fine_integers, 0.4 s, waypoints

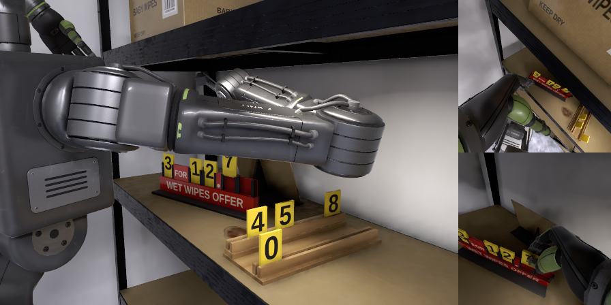R 479 -99 152, 9 44 -89, 100 -2 9, 0, tips 16 36 124, 24 51 125, 8 50 125, -11 43 56, -22 42 51. L 270 155 385, 15 -76 -63, -75 -50 43, 96, tips 15 12 123, 21 -106 124, 4 -106 125, -13 -107 122, -28 -104 102. Base. Camera -258 -628 318, 79 58 -18, 59 -81 -1
47865,-9922,15202,-20014,-19978,-5649,0,1640,3550,12352,2386,5114,12479,830,4960,12529,-1060,4317,5573,-2215,4192,5109,27027,15516,38462,21476,-8924,6215,9600,1507,1197,12309,2111,-10563,12425,396,-10616,12531,-1257,-10692,12153,-2812,-10437,10222,0,0,0

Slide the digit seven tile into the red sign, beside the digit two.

47966,-9915,14818,-20023,-19958,-5661,0,1689,5229,11755,2185,4414,12200,542,3880,11924,-1081,4342,5525,-2174,4193,5129,27052,15536,38447,21478,-8929,6226,9600,1506,1196,12310,2111,-10563,12425,396,-10616,12531,-1257,-10692,12153,-2813,-10436,10223,2,-12,3
